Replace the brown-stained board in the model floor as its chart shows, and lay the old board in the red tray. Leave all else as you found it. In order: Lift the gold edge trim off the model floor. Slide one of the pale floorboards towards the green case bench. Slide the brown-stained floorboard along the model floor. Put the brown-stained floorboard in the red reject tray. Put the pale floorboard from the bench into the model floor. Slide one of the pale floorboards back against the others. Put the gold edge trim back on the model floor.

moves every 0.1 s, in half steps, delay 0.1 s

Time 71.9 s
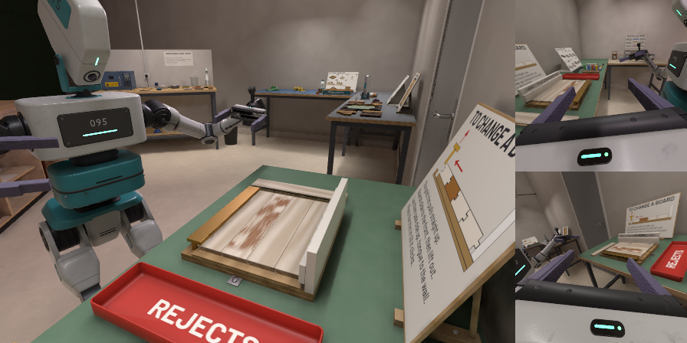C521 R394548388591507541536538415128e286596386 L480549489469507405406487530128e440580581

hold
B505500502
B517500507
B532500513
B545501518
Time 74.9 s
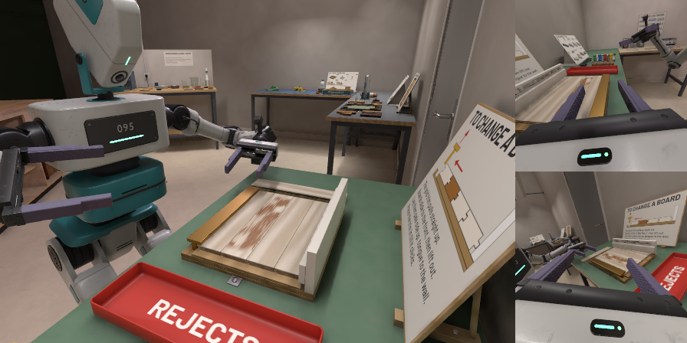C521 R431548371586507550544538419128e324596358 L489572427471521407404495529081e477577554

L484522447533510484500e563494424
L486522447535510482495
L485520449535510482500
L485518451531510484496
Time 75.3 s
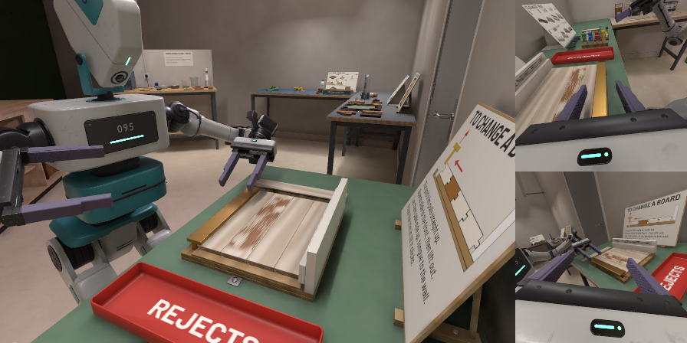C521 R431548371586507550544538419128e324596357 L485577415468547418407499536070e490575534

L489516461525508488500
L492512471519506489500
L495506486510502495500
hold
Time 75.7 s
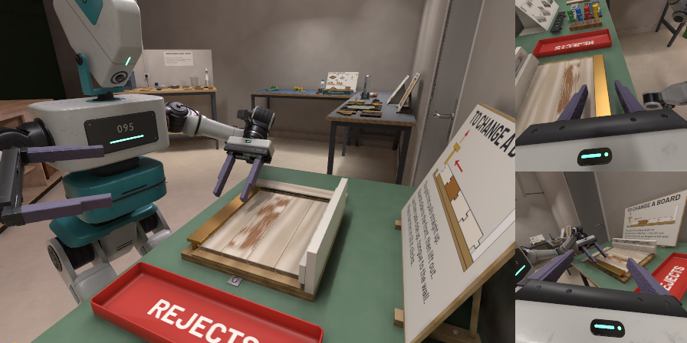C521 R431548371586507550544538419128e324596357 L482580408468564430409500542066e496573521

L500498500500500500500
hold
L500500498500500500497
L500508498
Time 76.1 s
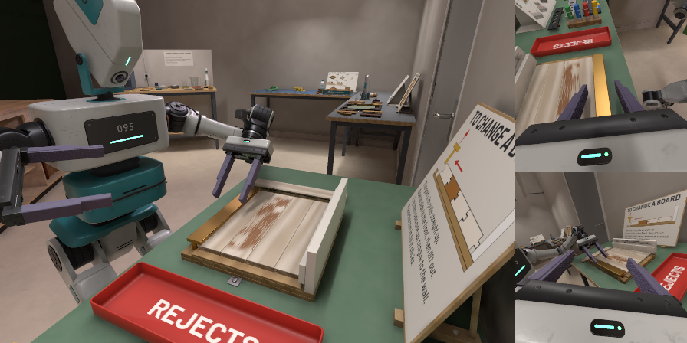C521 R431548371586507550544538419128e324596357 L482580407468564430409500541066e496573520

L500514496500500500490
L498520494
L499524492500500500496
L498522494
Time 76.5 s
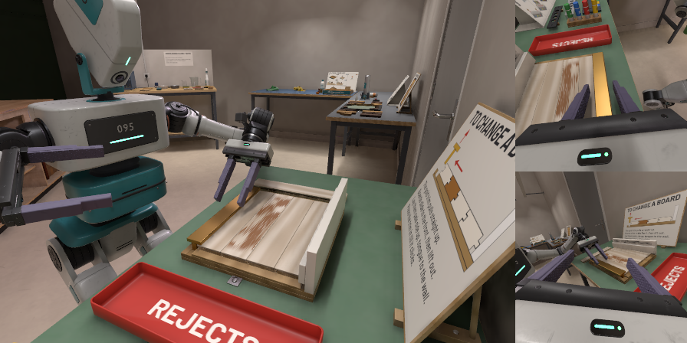C521 R431548371586507550544538419128e324596357 L482584406468564430409500542052e495575520

L498516496
L498508498
hold
hold
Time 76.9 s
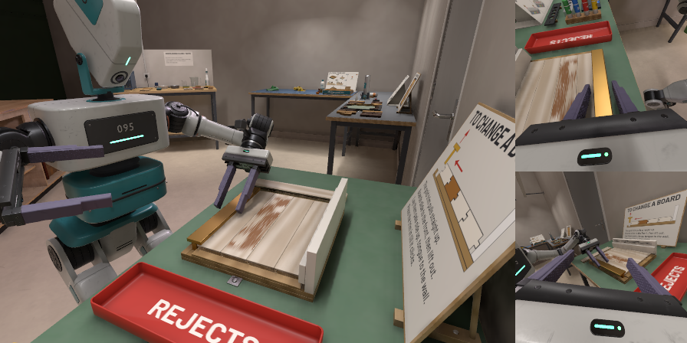C521 R431548371586507550545538419128e324596357 L482587405468564430409500542052e495575520

L500500500500500500460
L500500500500500500460
L500500500500500500460
L502500500500500500460
L498500500500500500490
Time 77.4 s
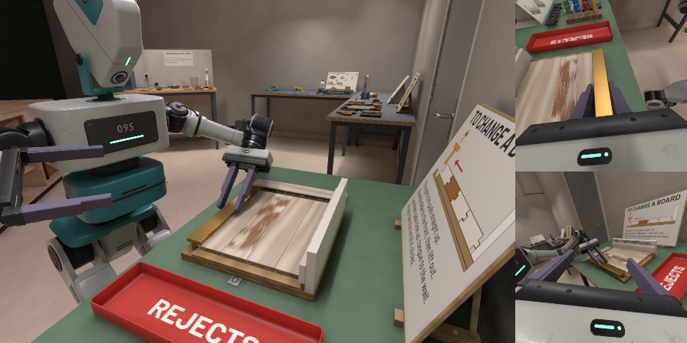C521 R431548371586507550544538419128e324596357 L482587405468564430409500541037e495575520

L498500500500500500490
L498500500500500500490
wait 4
L498488500
L498476500
L498450500
L502434500
L514456495
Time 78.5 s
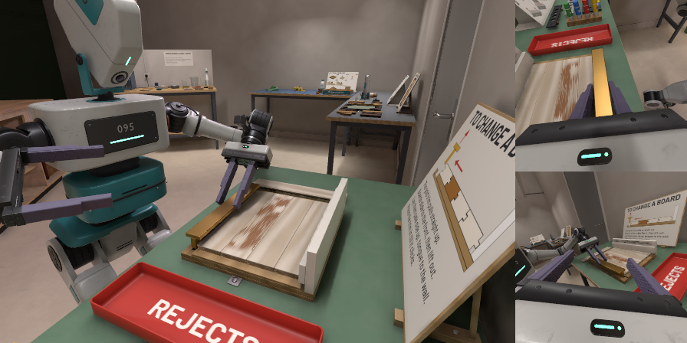C521 R431548371586507550545538419128e324596357 L482580405468564430409500541037e497572517

L529482486
L550494477
L568498471
L579502465
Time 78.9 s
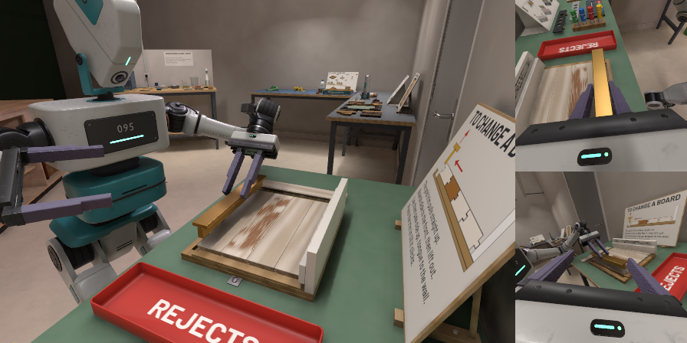C521 R431548371586507550544538419128e324596357 L490576402468564430409500542037e498570511

L585506462
L587506460
L583506462
L570506469
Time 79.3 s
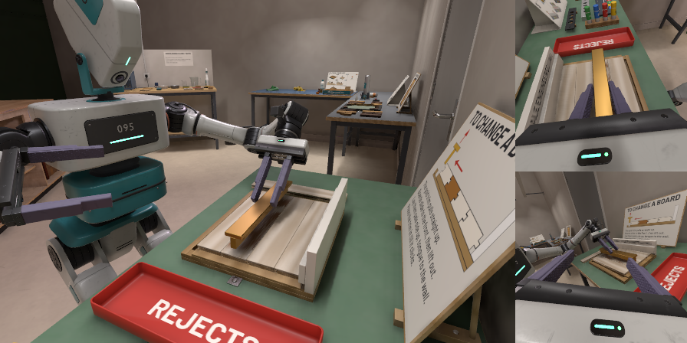C521 R431548371586507550544538419128e324596357 L509577393467564431409499542037e499566498

L554506478
L529510488
L510514497
L502514500
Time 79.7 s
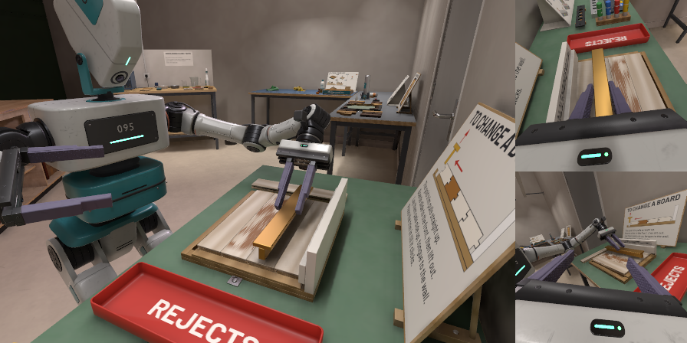C521 R431548371586507550544538419128e324596357 L518580389468564430409500541037e499564493

L500508500500500500515
hold
hold
hold
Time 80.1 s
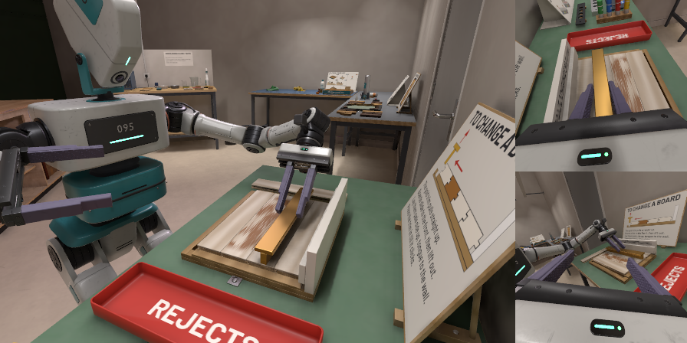C521 R431548371586507550544538419128e324596357 L518581389468564430409500541048e499564493

hold
hold
hold
L500474500
R502502502 L500450502500498500503
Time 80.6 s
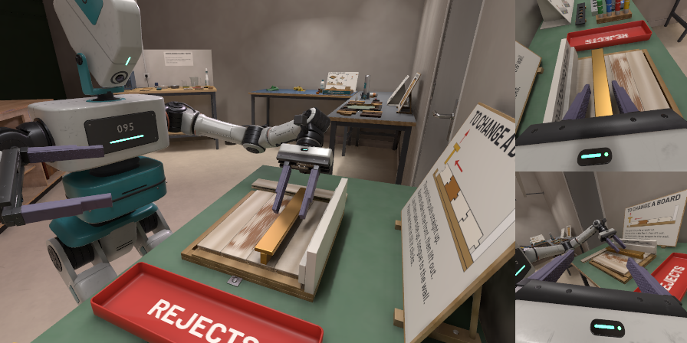C521 R431548371586507550544538419128e324596357 L518579389468564430409500541052e499563493

R518508507498504506500 L503460512500492500500
R539516517493510514500 L510486525500484500506
R558524526491516519500 L518498537500474500500
R570530531488520523500 L519496547500466500504
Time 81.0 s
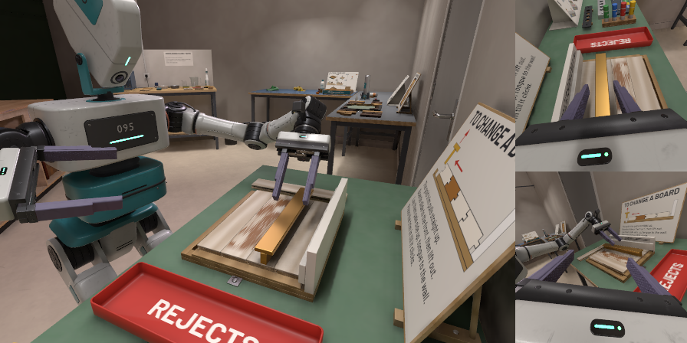C521 R439551374588517544535538415128e323589352 L520574394477564427405500530058e500563501

R570532531488520523500e526416438 L519496549500466502500
R566532527489520521500e571460453 L519496545500470502505
R568532527488520523500e623504466 L519498545502470500500
R574532531488522525500e656510477 L521496552502466500504
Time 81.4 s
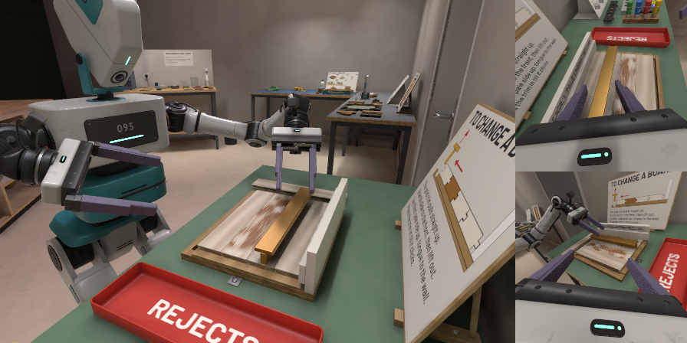C521 R454559381589537529515535408128e338580340 L524573404497565424400500504067e499564516

R576530533488524525500e665496489 L522496556500464502500
R576530533486524525500 L522496556500464502504
R576532533486522527500 L522496554502464500500
R574534535486522527500 L520494556502464500504
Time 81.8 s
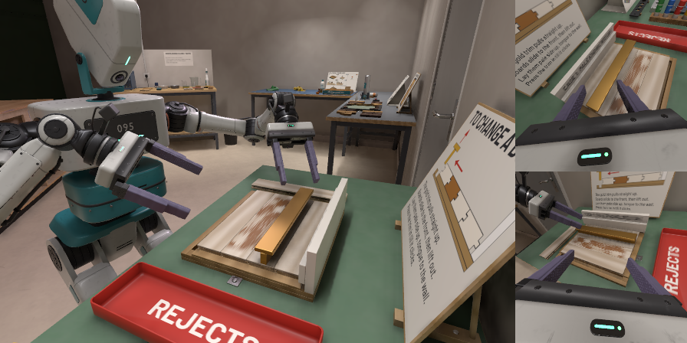C521 R471566388583556509493527404128e374576341 L529572417518565426403500476075e496563530

R574534535486522527500 L520496558502464502500
R574532535486522525500 L522496558502464502504
R570536535486522525500e606444557 L520498556502464500500
R562546532486522527500e589434554 L518498557502464500500
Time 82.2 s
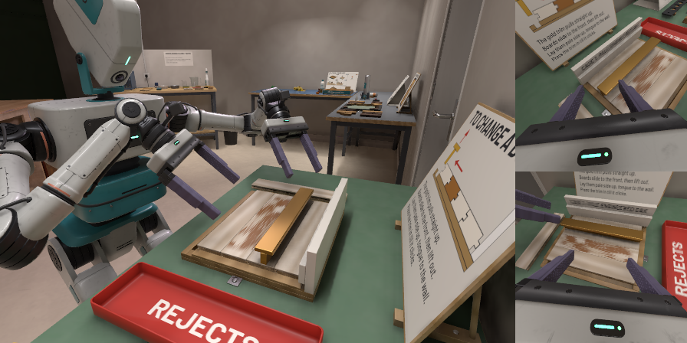C521 R488574395569571490472513405128e402566352 L534571429538566435414499450083e493560539

R552552528488520523500e570448555 L514506555500464500500
R543554523491516519500e553462550 L509518551500464500503
R527546514493512514500e534472534 L501530546502464502500
R512532507e513492515 L495538542502464502500
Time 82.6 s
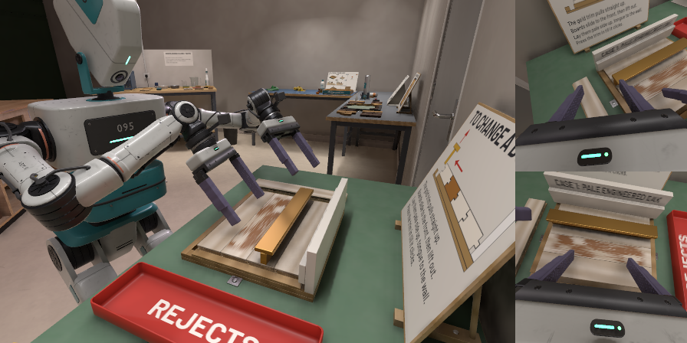C521 R497585400555579475459500409128e414556362 L536574441554566448431499428086e490558545

R504516502500500502500e502500502 L493542542502464500500
R502506502e500502500 L493540542502464500500
L493536538502468500500
L494526528502476500500
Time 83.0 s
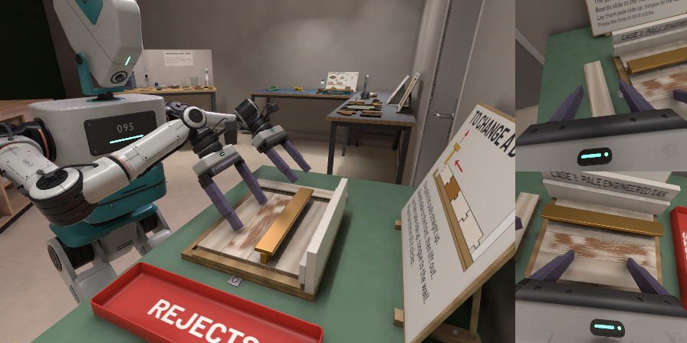C521 R498587400555580475459500409128e414556363 L535583450566567465453500412086e489560546

L497516516500486502500
L500508506500494502500
L500502502
hold
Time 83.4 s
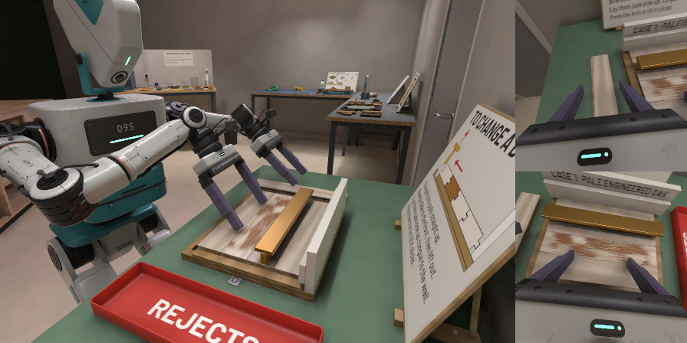C521 R498587400555580475459500409128e414556363 L534585452567567469459500409086e490561545

hold
R500504500
R500510500
R496512502
R492516503
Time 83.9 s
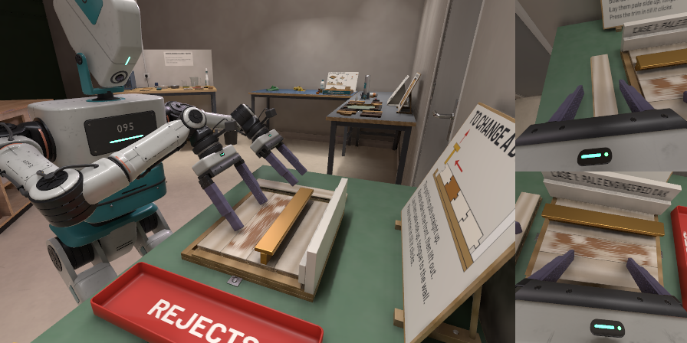C521 R498587400555579475459500409128e414557363 L534585452567567469459500409086e490561545

R479516509
R465516516e494504494
R459516517e493486487
R457516517e493486487
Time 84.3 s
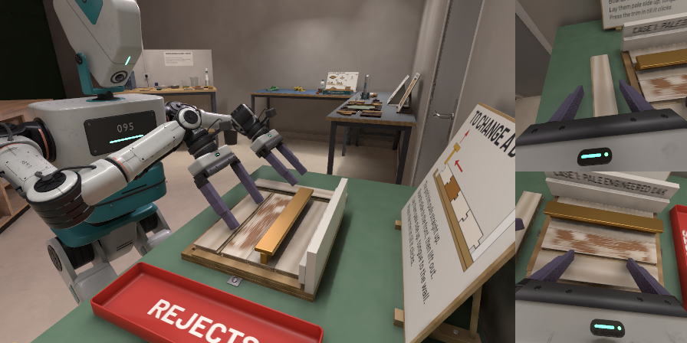C521 R493587403556578475459500409128e413556361 L534585452567567469459500409086e490561545

R463516516e495494492
R471514512e496492494
R483506507e500480498
R494494502e502474500
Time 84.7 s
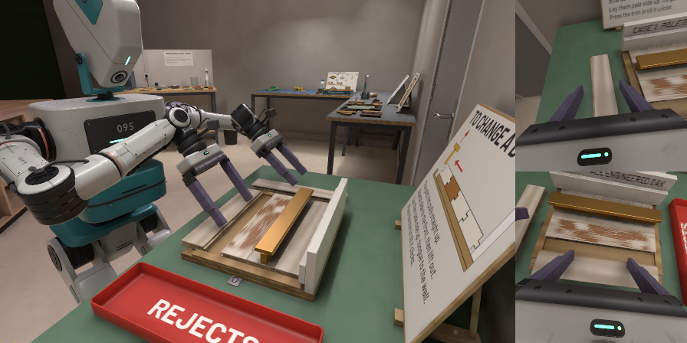C521 R487587405556579475459500409128e412552359 L534585452567567469459500409086e490561545

R525486488
R564486470
R587494460
R591502458
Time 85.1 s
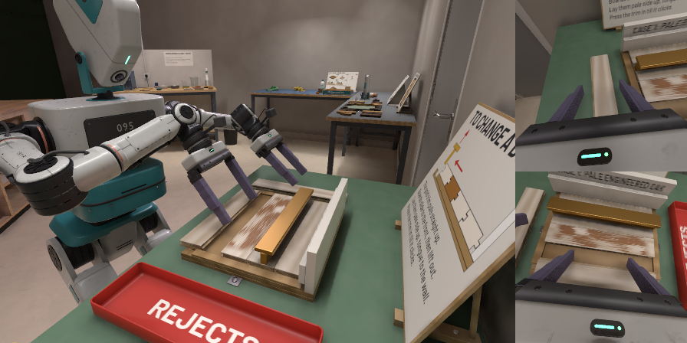C521 R496585401554580475459500409128e414549361 L534585452567567469459500409086e489561545

R568512471500500498500
R531520486
R504520498
R492516501
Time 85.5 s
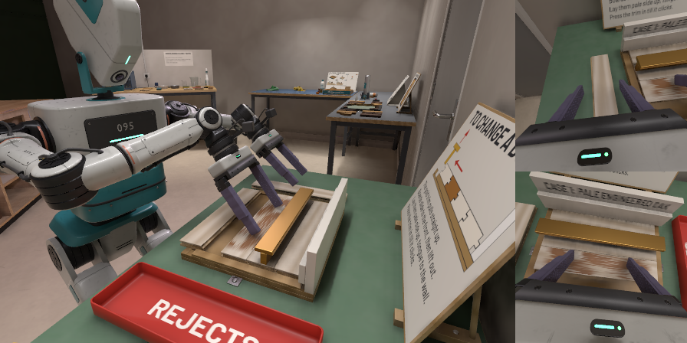C521 R508587396555580475458500409128e416549364 L534585452567567469459500409086e490561545

R483516507
R471516512
R469516514
R475516510
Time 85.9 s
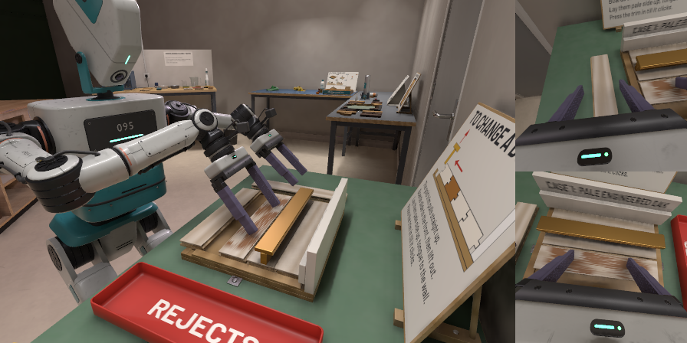C521 R504587397556579474459500409128e414550362 L534585452567567469459500409086e489561545

R483506507
R492494503
R498488500
R500490500
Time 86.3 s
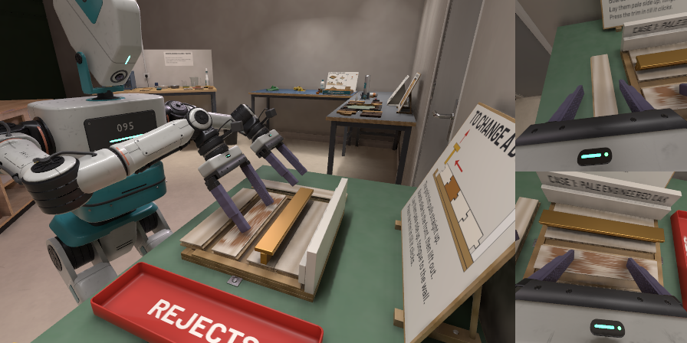C521 R502587398555580475459500409128e414549362 L534585452567567469459500409086e489561545

hold
L500500500
R500498500500500500495
R500496500500494500500
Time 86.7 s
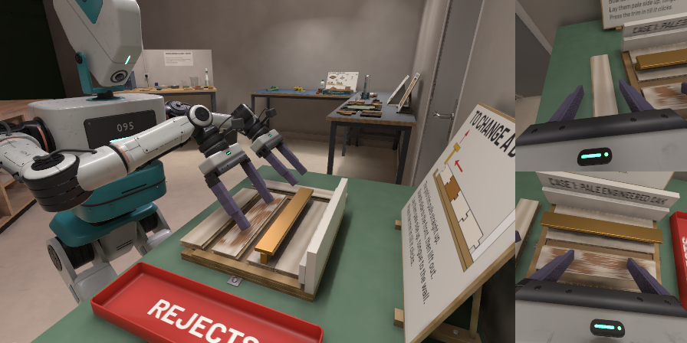C521 R502586398555580475459500409128e414549362 L534585452567567469459500409086e489561545

R500490502500486498485
R500484502498478496500
R500482504498470494491
R500486502500466494500
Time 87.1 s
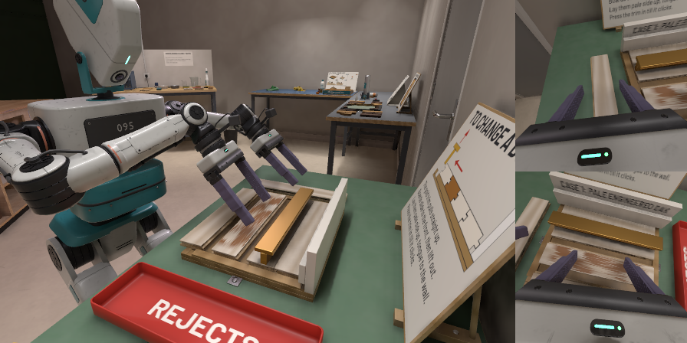C521 R502583399560578484474500403104e411549357 L534585452567567469459500409086e489561545

R500492502500464494490
R500496502500464494500
R500498502500464494490
R500498504500462494500
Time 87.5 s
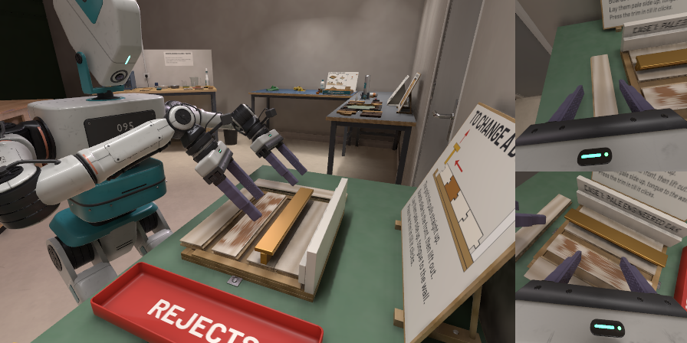C521 R502581399566575502502500400084e403552350 L534585452567567469458500409086e489561545

R500498504502462494490
R500500502502464494500
R500500502500464494495
R498498502500464494500
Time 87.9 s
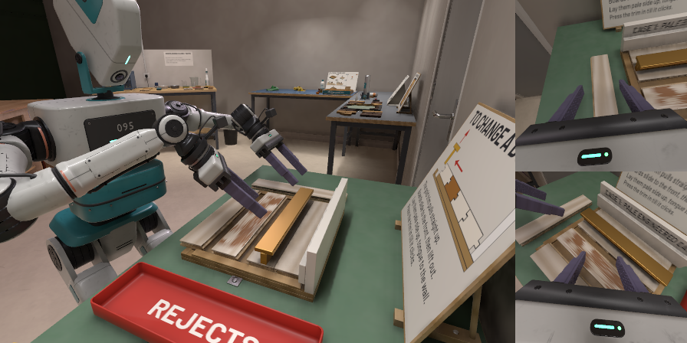C521 R502581400566572521530500405069e397555346 L534585452567567469459500409086e489561545

R498498502502464494500
R498500504502462494500
R498502502504462494500
R500502502504464494500
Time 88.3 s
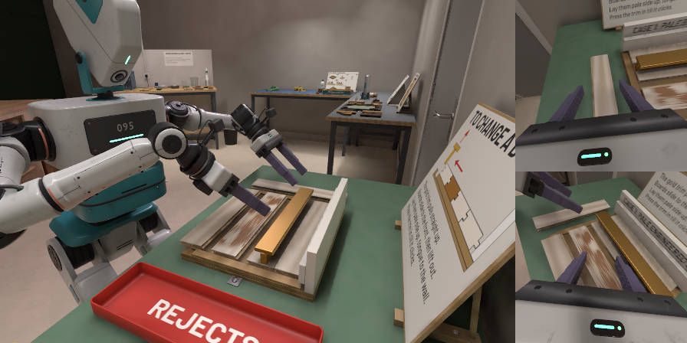C521 R501581401560568541556501417069e395558345 L534585452567567469459500409086e489561545

R500500502504464494500
R498502504504462496500
R496502502502462496500
R496506502502464494500
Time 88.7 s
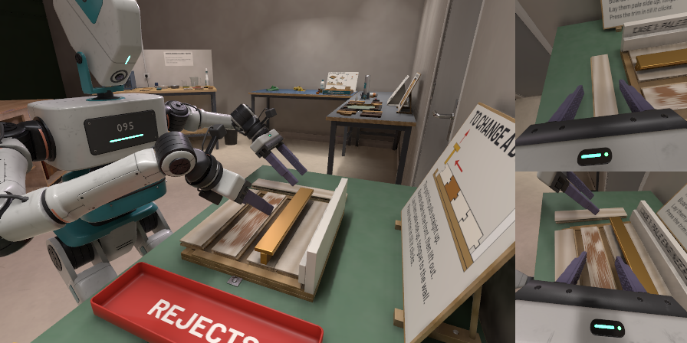C521 R501581401548565559577501436069e398561348 L534585452567567469459500409086e489561545

R498510502504464494500
R500512502504468496500
R498510502502476498500
R498506500502486498500
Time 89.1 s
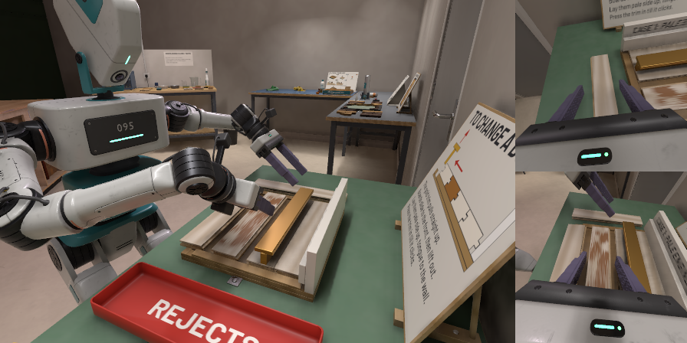C521 R500583401534562571590500457069e404561353 L534585452567567469459500409086e489561545

R500502500
hold
hold
hold
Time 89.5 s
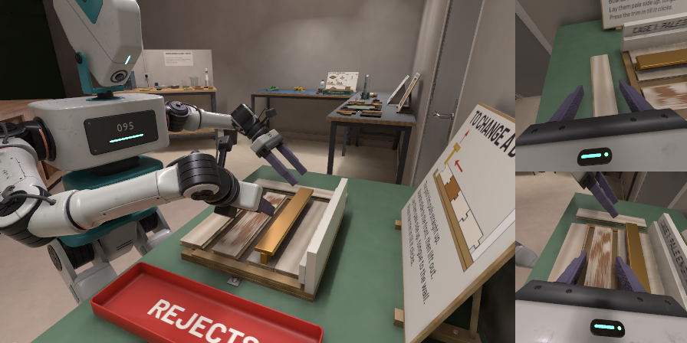C521 R500583402533561572591500459069e405561354 L534585452567567469459500409086e489561545

R502506500
R502514500
R500522500
R500524500
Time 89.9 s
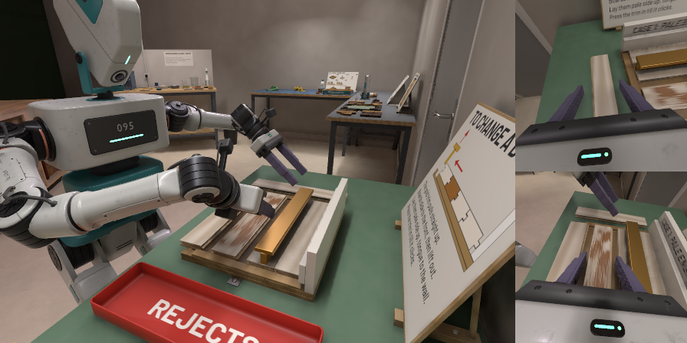C521 R500586402533561572591500458069e405563354 L534585452567567469459500409086e489561545

R500522500
R500518500
hold
R500502500
